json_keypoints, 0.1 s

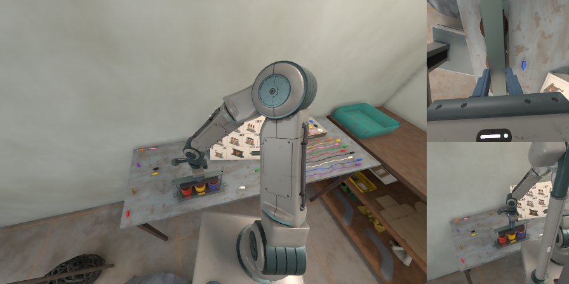R 331 265 170, 1 0 -100, 94 33 1, 28. Base. Head 6 49. Camera 1 158 810, 66 7 -75, 10 -99 0
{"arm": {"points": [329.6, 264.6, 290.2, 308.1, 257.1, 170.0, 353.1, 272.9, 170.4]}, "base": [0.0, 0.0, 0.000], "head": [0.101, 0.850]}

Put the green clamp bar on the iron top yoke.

{"arm": {"points": [329.9, 264.9, 286.1, 312.9, 259.1, 166.1, 346.6, 271.0, 166.1]}, "head": [0.103, 0.851]}
